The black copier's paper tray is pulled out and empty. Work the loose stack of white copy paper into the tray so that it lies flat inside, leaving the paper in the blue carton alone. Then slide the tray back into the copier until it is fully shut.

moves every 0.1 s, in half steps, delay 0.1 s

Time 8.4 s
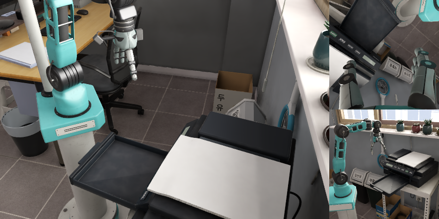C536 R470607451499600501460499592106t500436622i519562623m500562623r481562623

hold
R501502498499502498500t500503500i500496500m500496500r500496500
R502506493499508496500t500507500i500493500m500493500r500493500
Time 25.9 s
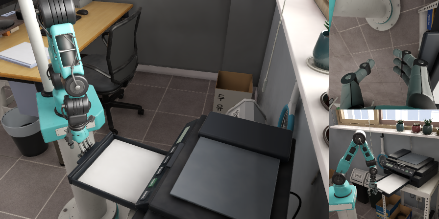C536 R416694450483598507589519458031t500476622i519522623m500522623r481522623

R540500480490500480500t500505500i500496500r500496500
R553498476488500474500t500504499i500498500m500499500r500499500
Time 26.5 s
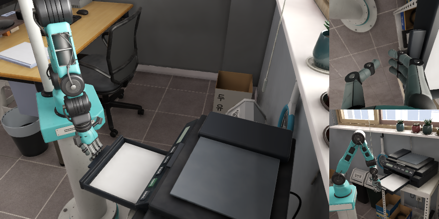C536 R433694441511599494590487457007t500490618i519511621m500511621r481512621

R577500463489498476500i500509503m500508503r500508503
R584500461492498481500i500510503m500510503r500509503
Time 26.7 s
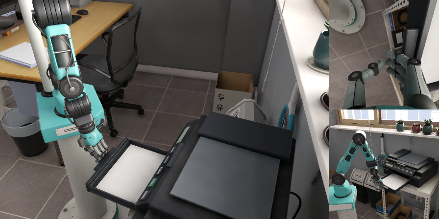C536 R441694437522597488588476459007t500490619i519511622m500512622r481512622

R588500458494500485500i500508502m500508502r500507502
R593500456494500485500
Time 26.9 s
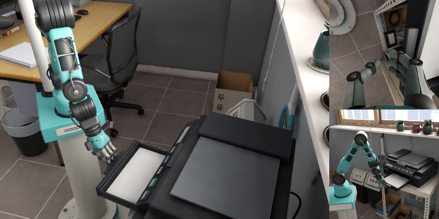C536 R451694433528595486586469460018t500484621i519516623m500516623r481516623

R591500457494500485500r500502500
R590500457492500488500r500499499
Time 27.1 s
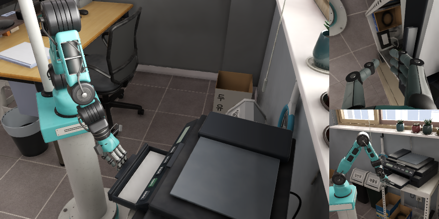C536 R461694428533593484584463461021t500483622i519518624m500519624r481519624

R584502459493500490500m500501500r500498499
R573500466495500491500i500502500
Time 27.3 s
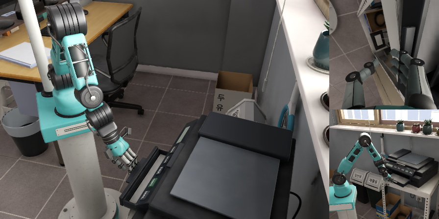C536 R471694423537591481583459462022t500482622i519519624m500519624r481518623

R559500472498500494500i500501500
R542500479499500496500m500500499r500499500
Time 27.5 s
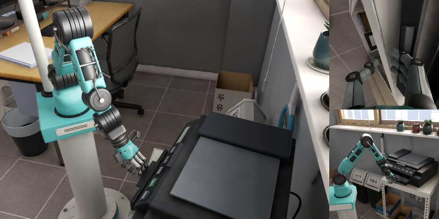C536 R479694420540590480581456462022t500482622i519519624m500519624r481518623

R531500485i500501500
R518500491
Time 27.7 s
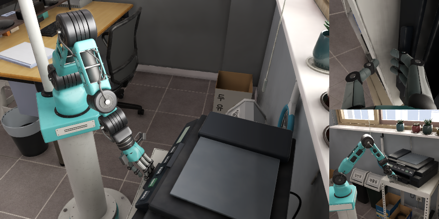C536 R483694418541589480581454463021t500482622i519518624m500518623r481517623

R511500495i500501500m500500501
R509502495i500501500m500499501
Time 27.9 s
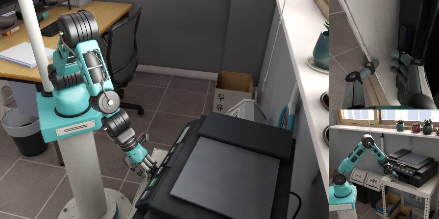C536 R485694417541589480581454463021t500482622i519518623m500518623r481517623

R509502495i500501500
R507500496i500501500
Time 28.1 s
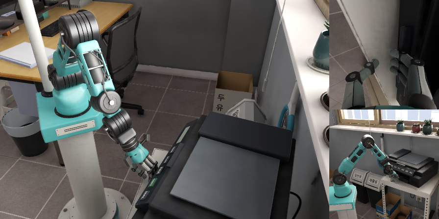C536 R486694417541589480581454462020t500482622i519518623m500518624r481517623

R505500496i500500501
R506500498i500500501
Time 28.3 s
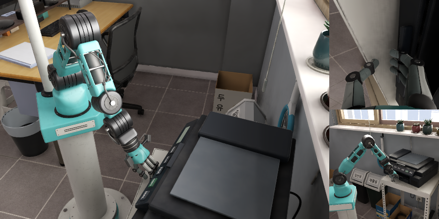C536 R486694416541589480581454463020t500482622i519517623m500517624r481517623

R506502498
R504502499i500502500m500501500
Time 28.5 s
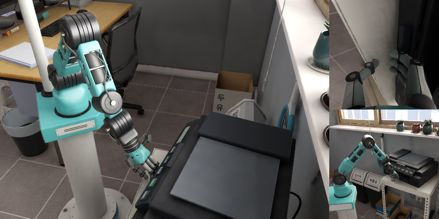C536 R486694416541589480581454463018t500482622i519515623m500516623r481516623

Rm500502500
hold
Ri500504501m500503500r500502501
hold
R506502498r500503501
R507502496i500505501m500504501
R511502495
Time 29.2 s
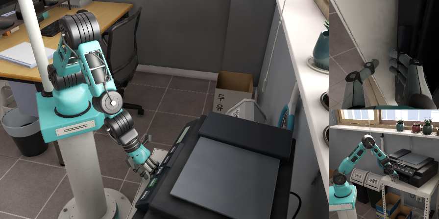C536 R487694416541589480581454462018t500482622i519515623m500515622r481515623

R513502494i500506501
R500502500i500507502m500506502r500505501
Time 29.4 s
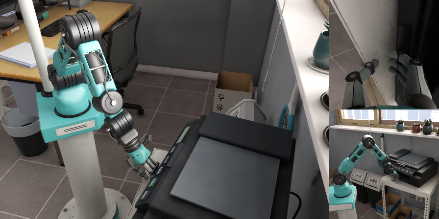C536 R487694416541589480581454463016t500482622i519513622m500513622r481514623

Ri500509502m500508502r500507501
Ri500508502r500506501
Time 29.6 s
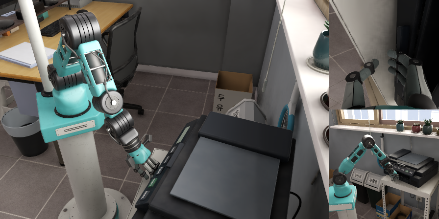C536 R486694416541589480581454463019t500482622i519516623m500516623r481516623

hold
Rm500505501
hold
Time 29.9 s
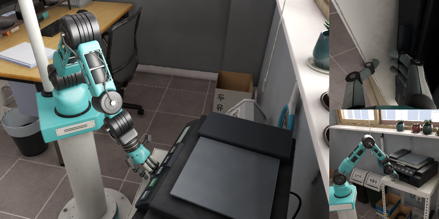C536 R486694416541589480581454463020t500482622i519517623m500517623r481517623

R502500499t500497500i500509502m500507501r500506501
R497498503t500494500i500513501m500511501r500510501
R489492505t500491500i500517500m500516500r500514500
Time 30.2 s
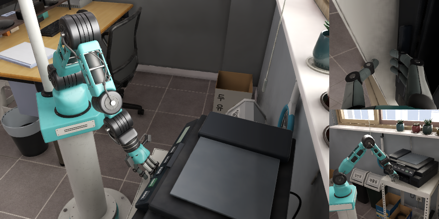C536 R486694416541589480581454463025t500480622i519520624m500520624r481520624

R476480511t500489500i500520499m500518499r500517499
R463468517t500489500i500519498m500511499r500510499
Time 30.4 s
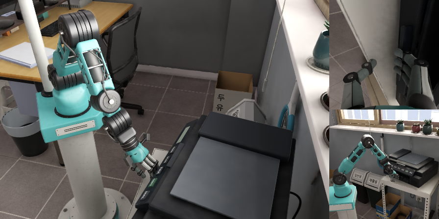C536 R484692417541589480581454463041t500475622i519531624m500531624r481530624

R456454521i500504499m500502499r500503499
R456442521501500502500i500496500r500498500
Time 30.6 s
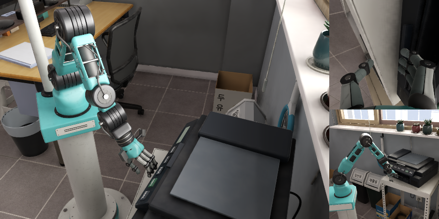C536 R479687420541589480581454463051t500470622i519540623m500535623r481534623

R458436521i500493500m500497500
R462440519i500495500
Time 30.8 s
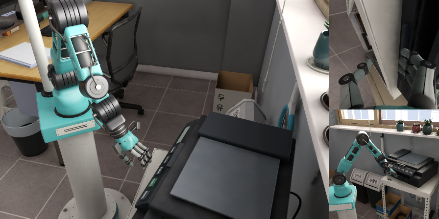C536 R474680422540589480581455463051t500468622i519535623m500533623r481532623

R473456514i500497500
R483474507
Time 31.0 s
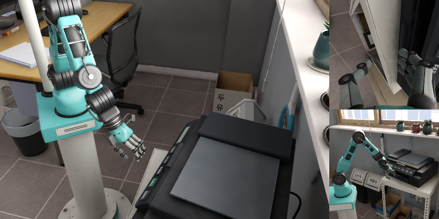C536 R471675424541589480581455463050t500467622i519533623m500532623r481532623

R492488502
hold
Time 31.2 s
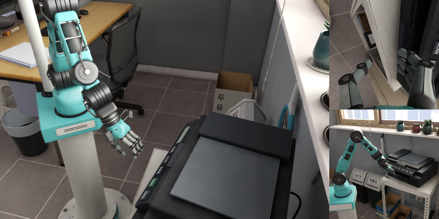C536 R470673424540589480581455462050t500467622i519532623m500532623r481532623

hold
hold
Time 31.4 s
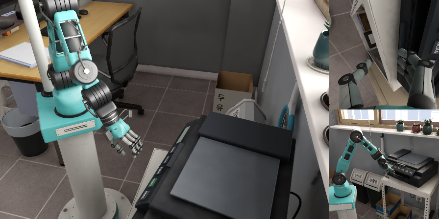C536 R470673424540589480581455462050t500467622i519532623m500532623r481532623

hold
hold
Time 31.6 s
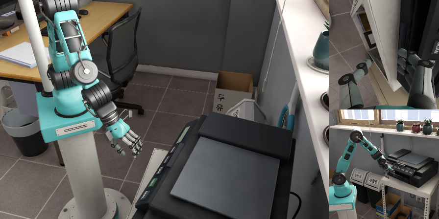C536 R470673424540589480581455462050t500467622i519532623m500532623r481532623

hold
hold
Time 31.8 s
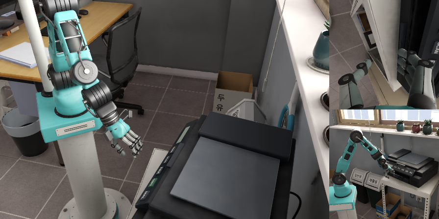C536 R470673424540589480581455462050t500467622i519532623m500532623r481532623

hold
hold
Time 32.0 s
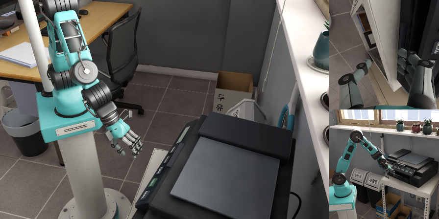C536 R470673424540589480581455462050t500467622i519532623m500532623r481532623

done
